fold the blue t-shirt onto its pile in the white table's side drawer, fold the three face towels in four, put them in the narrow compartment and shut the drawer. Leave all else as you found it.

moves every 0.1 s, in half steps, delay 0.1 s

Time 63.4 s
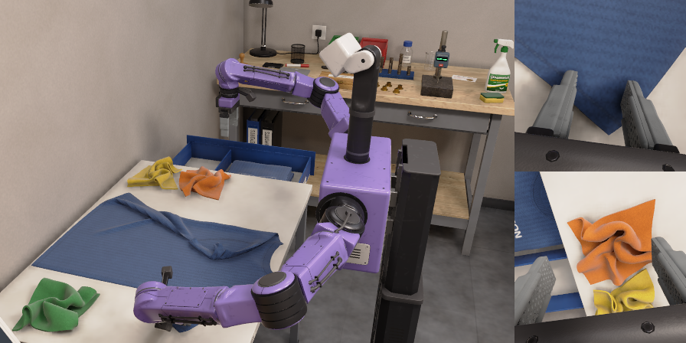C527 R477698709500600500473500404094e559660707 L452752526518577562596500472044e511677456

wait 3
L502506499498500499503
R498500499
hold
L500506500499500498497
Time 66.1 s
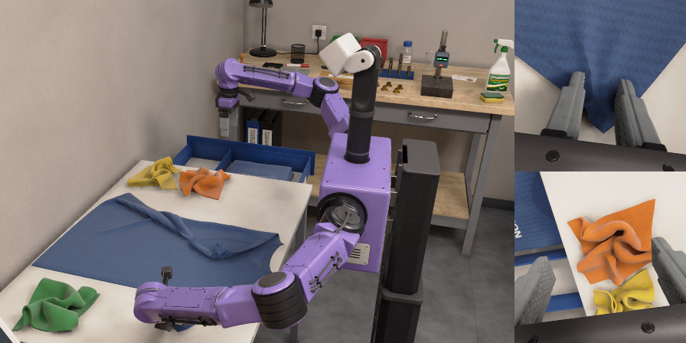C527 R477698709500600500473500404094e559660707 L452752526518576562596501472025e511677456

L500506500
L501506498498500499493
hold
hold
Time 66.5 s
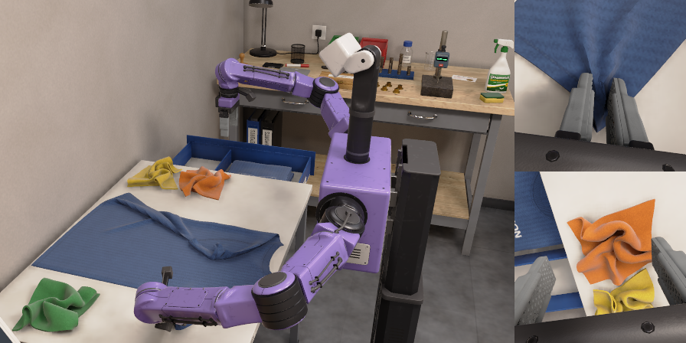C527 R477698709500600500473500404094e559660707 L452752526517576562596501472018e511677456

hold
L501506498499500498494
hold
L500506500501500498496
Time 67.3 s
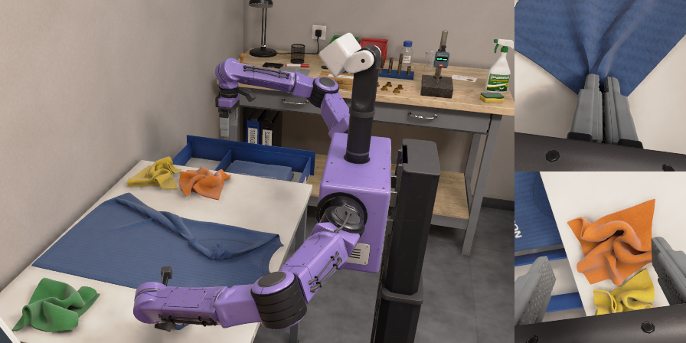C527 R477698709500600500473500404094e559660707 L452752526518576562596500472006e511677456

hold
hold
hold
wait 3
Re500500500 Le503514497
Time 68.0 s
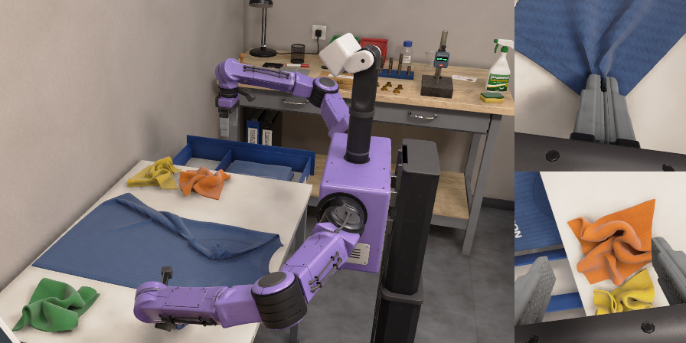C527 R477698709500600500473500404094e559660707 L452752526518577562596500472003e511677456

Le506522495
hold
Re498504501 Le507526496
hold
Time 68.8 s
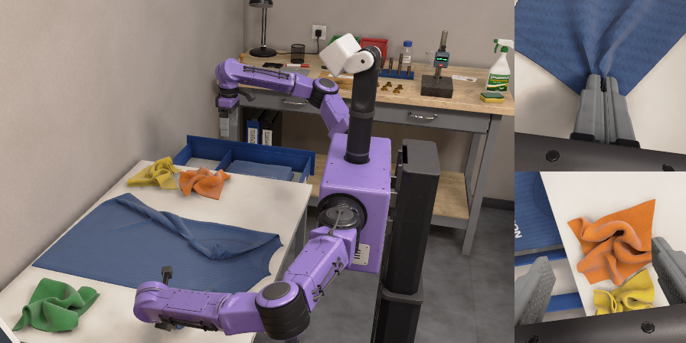C527 R477698709500600500473500404094e559661707 L452751526517578560596500472003e513683455

L507416525466500511500
L512410537461500511500
L516410551459500513500
R500500500 L518416564459500511500
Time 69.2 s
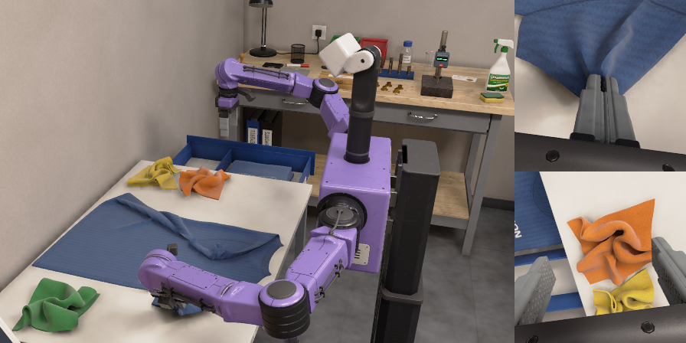C527 R477698709500600500473500404094e559660707 L454739531513588545596500472003e513680455

L521422577459500511500
L524430587459500511500
L529438598459500513500
L531448605461500513500
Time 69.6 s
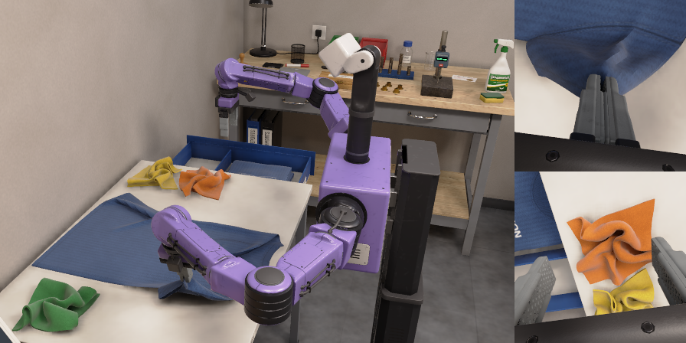C527 R477698709500600500473500404094e559660707 L457727543508597525596499472003e503675462

L533458614461500513500e404458605
L536468617461500511500e404456624
L537478622461500511500
L538488624461500511500
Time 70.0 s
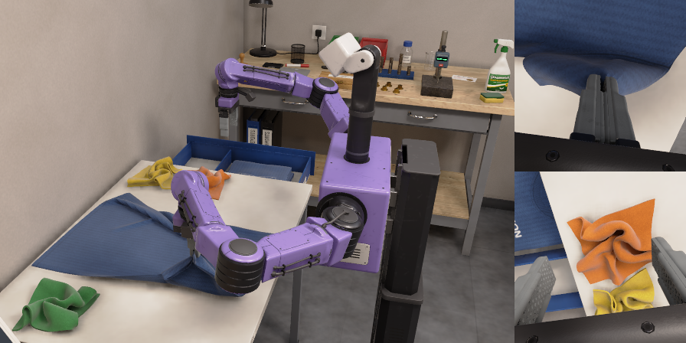C527 R477698709500600500473500404094e559660707 L462722560502600504596499473003e488668479

L538500624461500513500
L536510624461500513500
L535522619461502513500
L535532613461502511500
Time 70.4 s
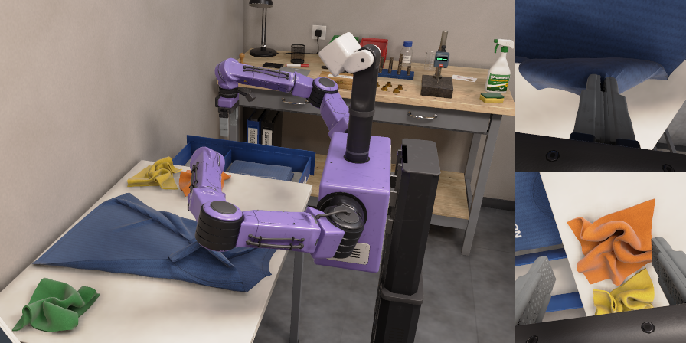C527 R477698709500600500473500404094e559660707 L467722579496598482596499473003e479661506

L533544606461502511500
L530554597463500512500
L526562587462500514500
L523570576462500514500
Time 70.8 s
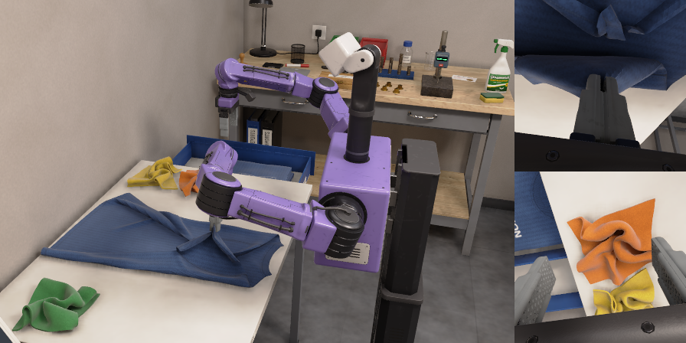C527 R477698709500600500473500404094e559660707 L472730595490592462596499473003e480660533

L518578564461502513500e545546649
L516584551461502511500e550562638
L512588537461502511500
L508580523466500511500
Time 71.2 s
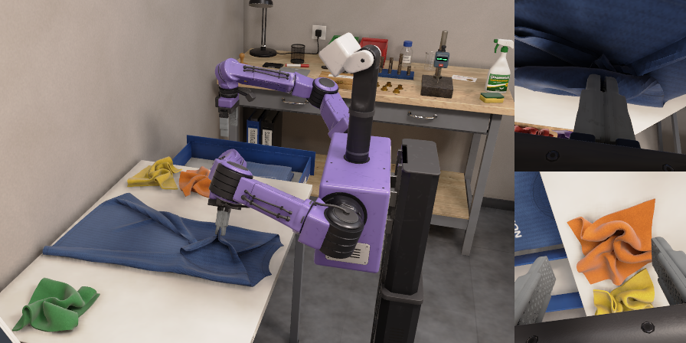C527 R477698709500600500473500404094e559660707 L475742603484581444596500473003e487667556

L504556514
hold
hold
hold
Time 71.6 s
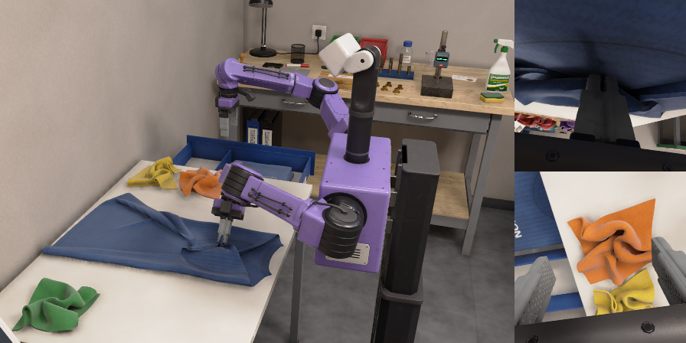C527 R477698709500600500473500404094e559660707 L475748605482575436596500473003e492673564

L501502498
hold
hold
L500500500498500499510
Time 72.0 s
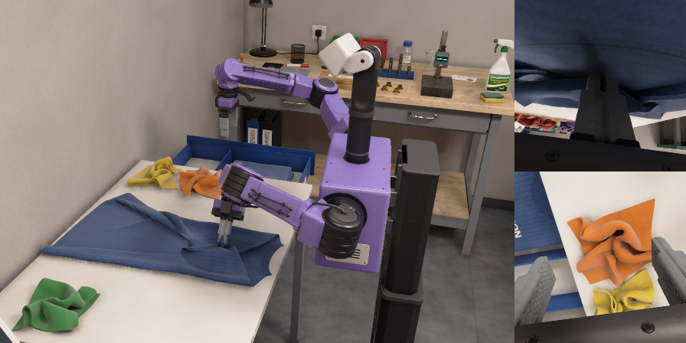C527 R477698709500600500473500404094e559660707 L475749605482575436596500473003e492673564

hold
hold
hold
L501500498500500500513
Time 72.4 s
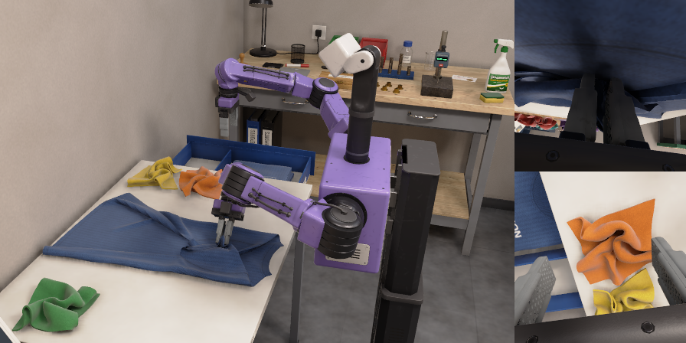C527 R477698709500600500473500404094e559660707 L475749605482574435596500473013e492673565

hold
hold
hold
L500500500500500500514
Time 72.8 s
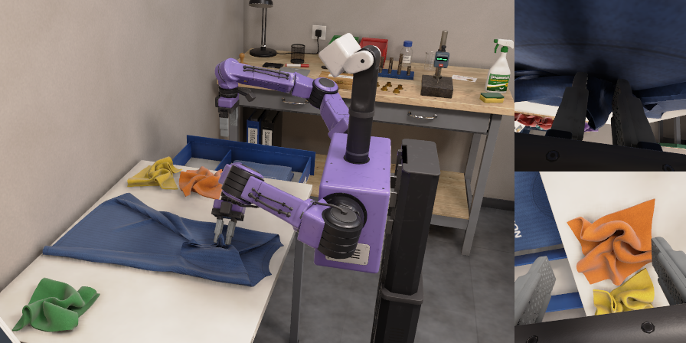C527 R477698709500600500473500404094e559660707 L475749605482574435596500473026e492673564

hold
hold
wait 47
L501498502500500500503
L503496511500500500503
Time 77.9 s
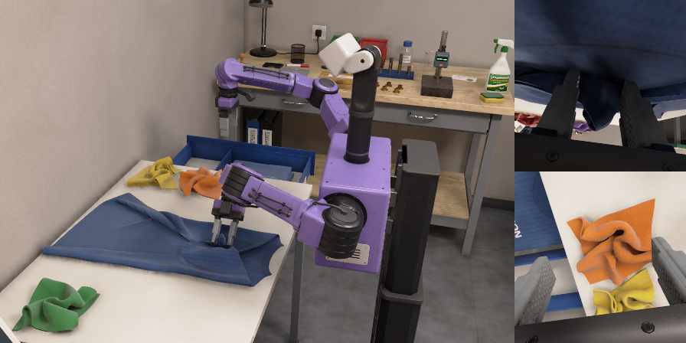C527 R477698709500600500473500404094e559660707 L475749605482574435596500473040e492673564

L506492521
L508492529e514520517
L509490532500502500503e507540512
Re500498500 L509492532e503556505
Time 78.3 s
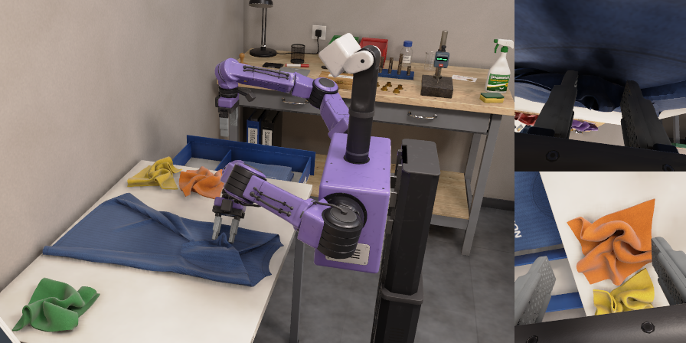C527 R477698709500600500473500404094e559660707 L476748609482574435596500472046e494675567

L507486525504500499508e494554492
L502470513514498496500e476526470
L495452503525498493508e455498447
L490436497532500491500e447482432
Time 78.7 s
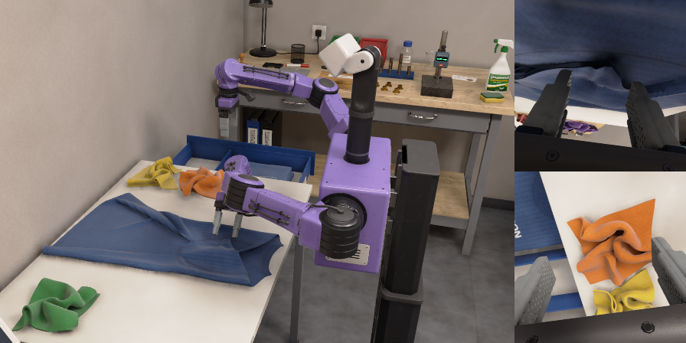C527 R477698710500600500473500404094e559660707 L477744612483578439596499473062e491681564

L489430495534500491508
L490426493536500490500
L488426490536500490504
L483424480539500489500
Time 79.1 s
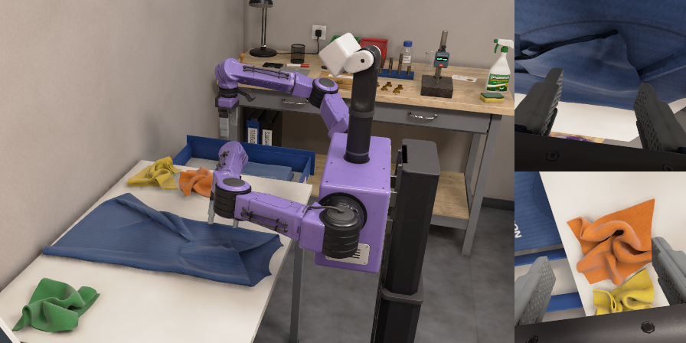C527 R477698709500600500473500404094e559660707 L475733611487588455596500472074e484678552

L477424472541500487503
L473424465544498486500
L474424463544498486503
L474422463544498486500
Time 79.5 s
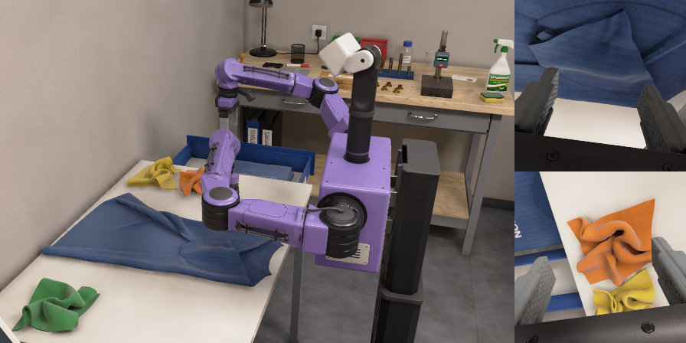C527 R477698709500600500473500404094e559660707 L472723608492596474596500472080e479677541

L473422465543500488504
L473422465543500488500
L471420464546500487503e495532419
L472420462546500487500
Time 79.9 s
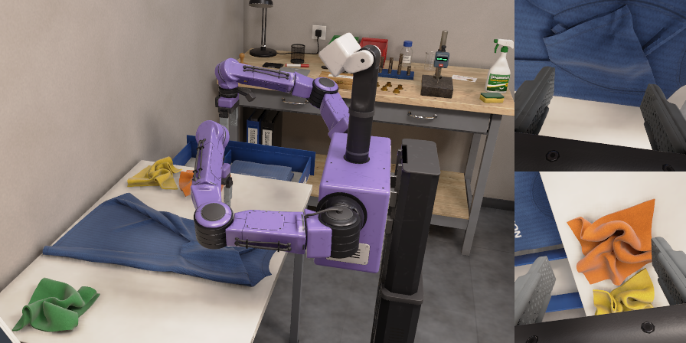C527 R477698709500600500473500404094e559660707 L468710602500600500596500472087e476681522

L472420462546500487504
L472420462544500486500
L472418462544500486503
L472416462544500486500e508514440
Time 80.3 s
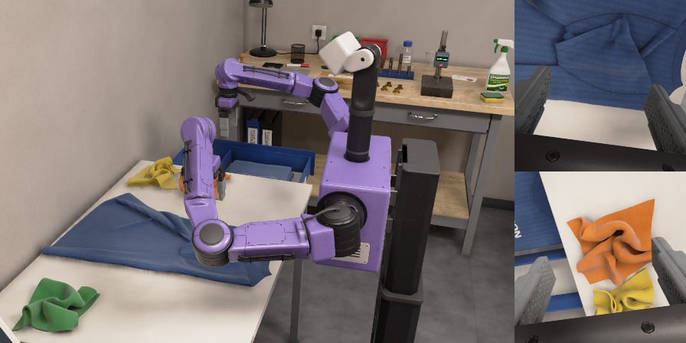C527 R477698709500600500473500404094e559660707 L463697596507597524596500472094e476686512

L477426466539500489500e508506446
L484448476528500492500e506500460
Le503494476
L497490497
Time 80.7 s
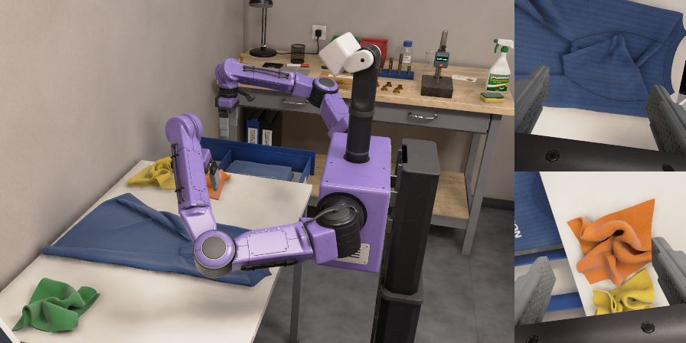C527 R477698709500600500473500404094e559660707 L461688592512591540596500472094e477686505

hold
hold
hold
R491500481 L492504493499514504500
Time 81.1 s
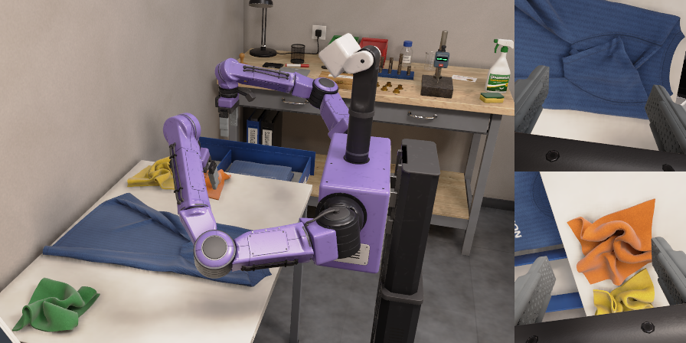C527 R477698709500600500473500404094e559660707 L460688592512591540596500472094e477686504

R480500463 L480506490495528509500
R472500446 L471510485494540513500
R468500440 L465510483494546513500
R468500438 L464510481494548513500
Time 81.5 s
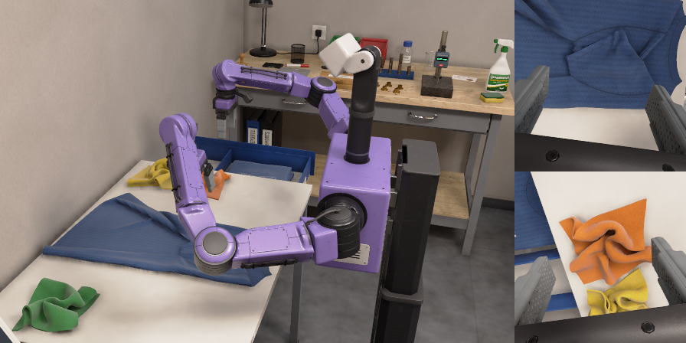C527 R474698703500600500473500404094e556658706 L457689590514592536590503457094e477682504

R468498438 L464510481492548512500
R468500438 L464510481492548514500
R468500438 L463512483492548514500
R466500438e463490483 L461510482493548515500
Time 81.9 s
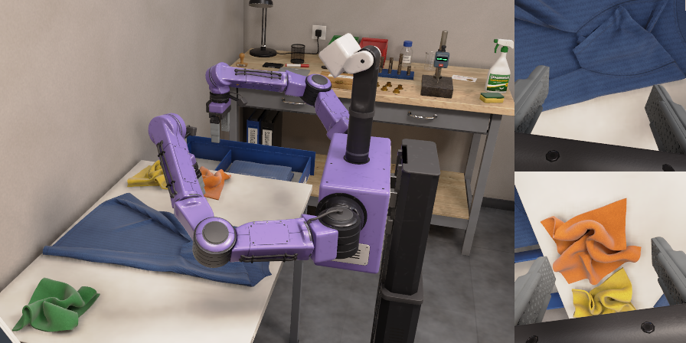C527 R469698694500600500473500404094e551656703 L451691587516595528576507435094e477676505

R467500436 L461510482493548515500
R467500436 L462510480493548515500
R469498436 L464512481492548514500
R468500438 L464510481492548512500
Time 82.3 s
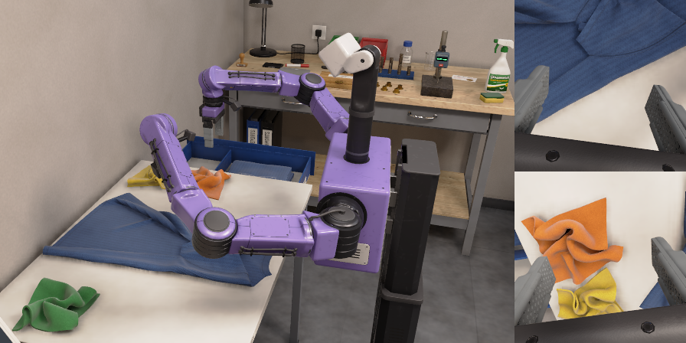C527 R464698684500600500473500404094e546654700 L446692585515597521556509418094e477671506

R468498438 L463510483492548512500e501476517
R468500438 L461510482492548514500
R468500438 L461512482493550515500
R468500438e461494471 L461510482493550515500
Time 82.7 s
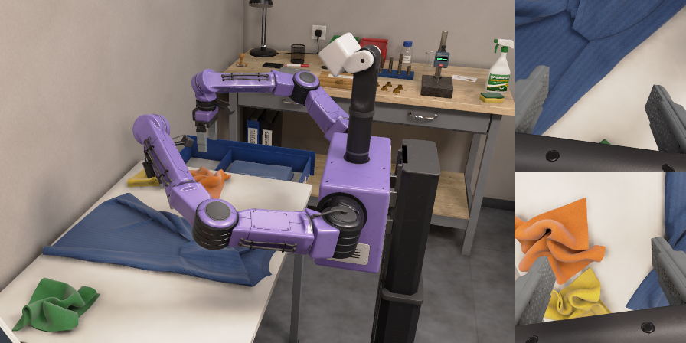C527 R459698675500600500473500404094e540652696 L440694582513598513532508406094e477667509

R468500438e461498471 L460510482493548515500
R467498436 L460510482492548514500
R468500438 L461510484492546514500
R472498446 L467510486492542512500e505474512
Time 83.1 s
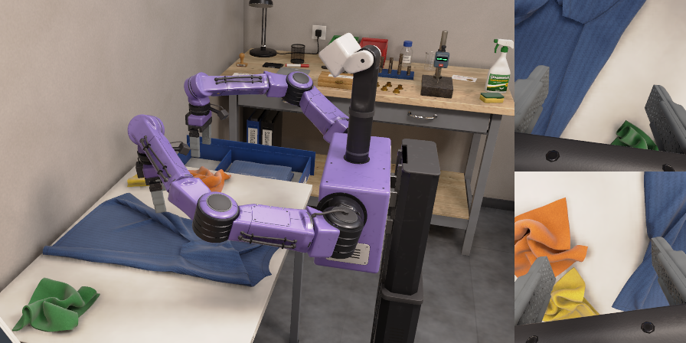C527 R454698665500600500473500404094e534651691 L434696579508599507507506400094e478664511

R476500453 L474508490493538510500e510458509
R480500461 L481508494493534508500e525418514
R480500463 L481504492496524507500e535396515
R478500456 L484500491e534412512
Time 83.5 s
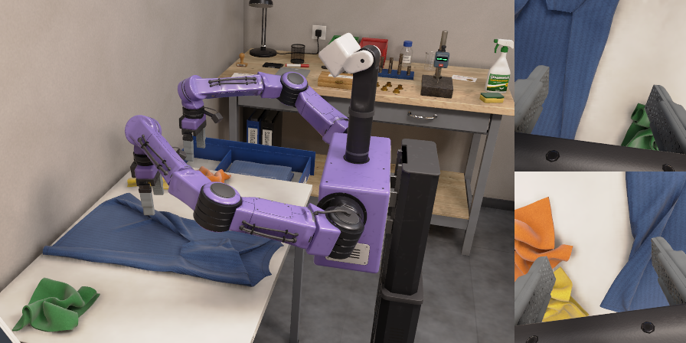C527 R451698658500600500473500404094e530650687 L430697578505600501487502401094e480654513

R478500456
R482500463
L497500495502500501500
hold
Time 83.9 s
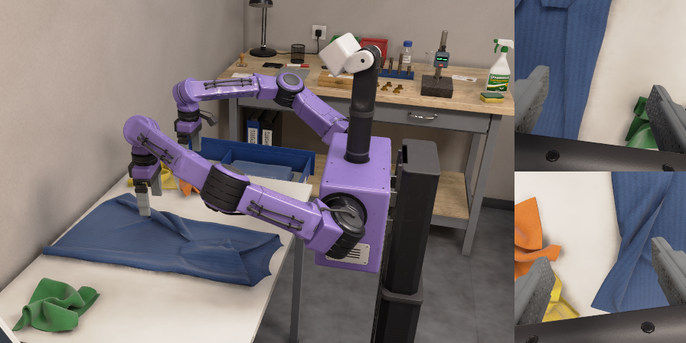C527 R448698653500600500473500404094e526649683 L429697577503600502485502401094e483648514

hold
hold
hold
hold
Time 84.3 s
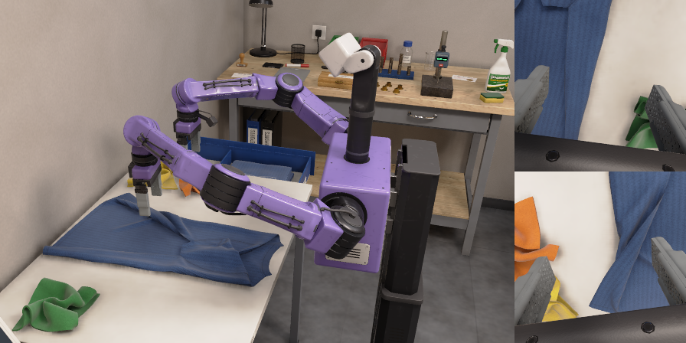C527 R448698653500600500473500404094e526649682 L429697577503600502485503401094e483648513

L500500500
B504500506
B513500519
L498500499 B524501536
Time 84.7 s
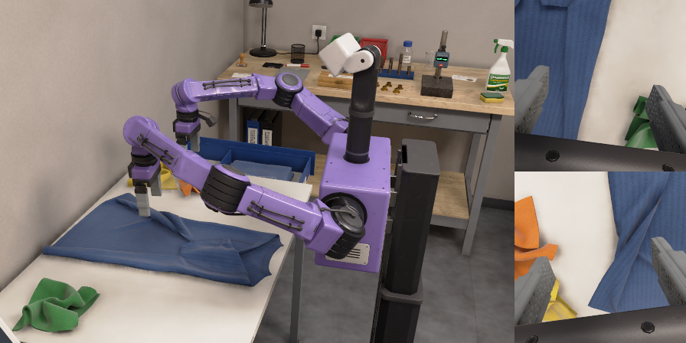C527 R445697651500600500475500403094e522649682 L428696575503600502487502401094e482648512

R493502496 L493504496 B534502552
R490504493 L490506493 B542502564
B548503571
L499500496 B551503576
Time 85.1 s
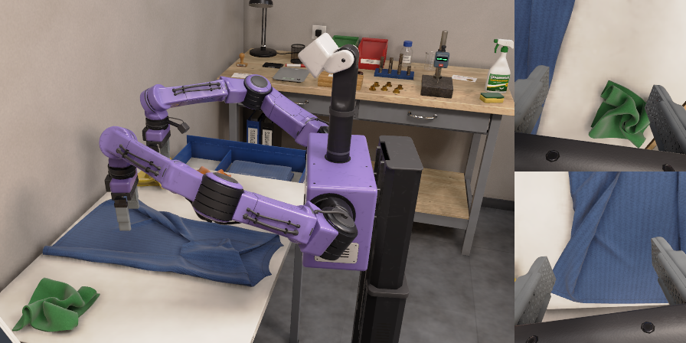C527 R418698630500600500491500400094e490649673 L414697552503600503503503400094e478648499

B552504578
B550503574
B544503566
B536502554
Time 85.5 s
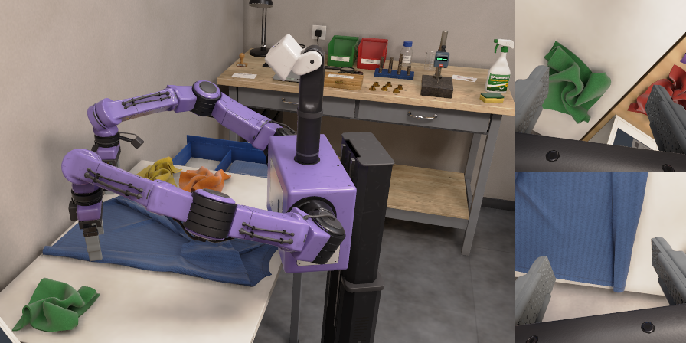C527 R391698598500600500511500401094e452649655 L402697520502600503524503403094e477648482

L505496504 B527501540
B516501523
R505496506 L504496507
R504498507
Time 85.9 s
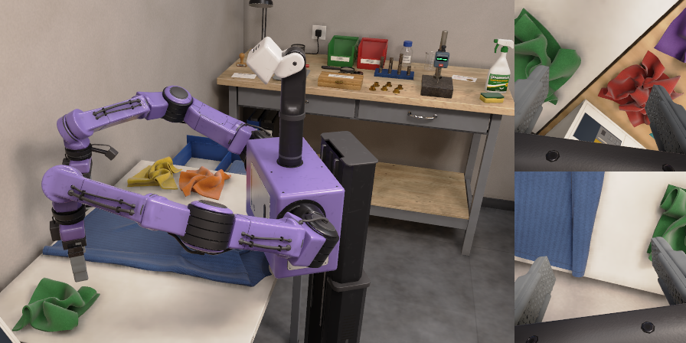C527 R382698584500600500519500402094e439649647 L399697508502600504531503405094e477648476

hold
L501498502
hold
hold
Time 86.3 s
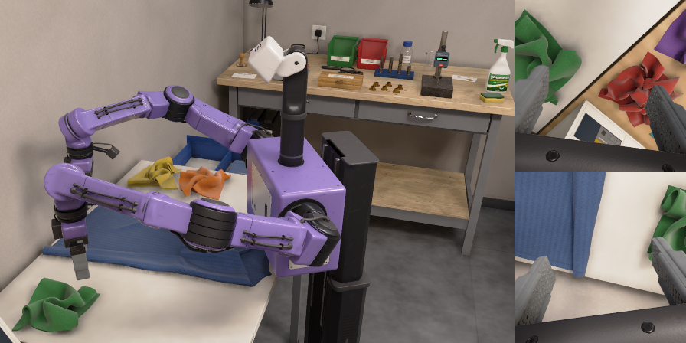C527 R383698585500600500519500402094e439649647 L400697509502600503531503405094e477648476

hold
hold
R505512539499504504495
R506526577500506506491
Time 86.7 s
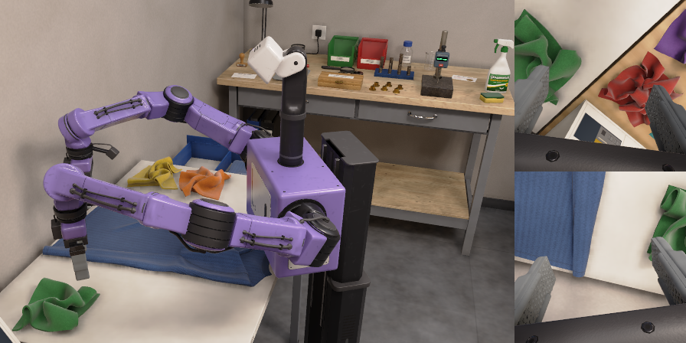C527 R383698586500600500519500402089e439649648 L400697509502600503531503405094e477648476

R508538611500510508500e532522608
R512542627500510508495e539530614
R513544631500512508500e545538614
R513544629500512508495e551540607
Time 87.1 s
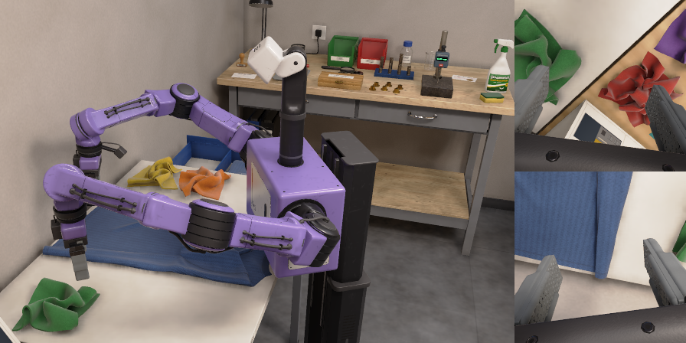C527 R384704603495600500514500401080e445653664 L400697509502600503531503405094e477648476

R512544629500512508500e557544603
R512544629501512511495e561546596
R511544631501510511500e563550588
R513544631501512511495
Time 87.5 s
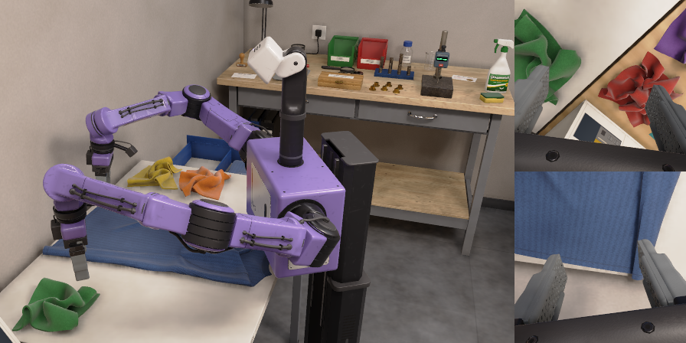C527 R386710623489599500507501400070e453660679 L400697509502600503531503405094e477648476

R513544629500512508500
R512544629500512508496
R512544629502512509500
R512544629502512509495
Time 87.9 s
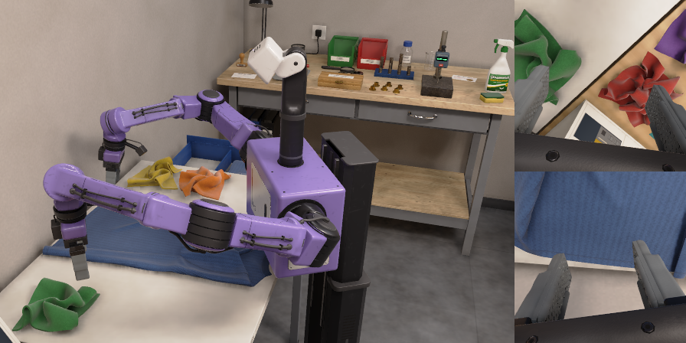C527 R387717643485599500501500400061e464668691 L400697509502600503531503405094e477648476

R513544631502512509500
R513544631502510509495
R513544631501512511500
R512544629501512511495
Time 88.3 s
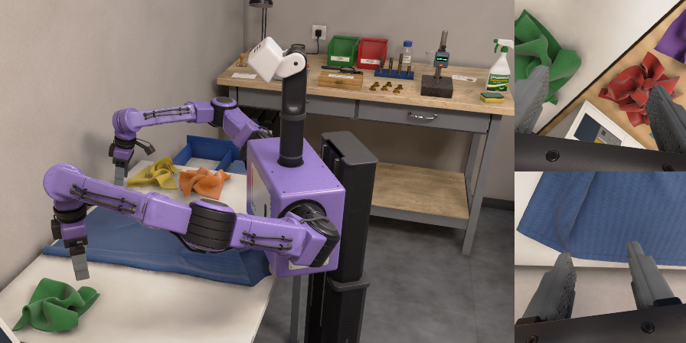C527 R389724662480598501495500400051e476677698 L400697509502600503531503405094e477648476

R512544629499512510500
R511542624500510508500
R510532593500508506500
hold
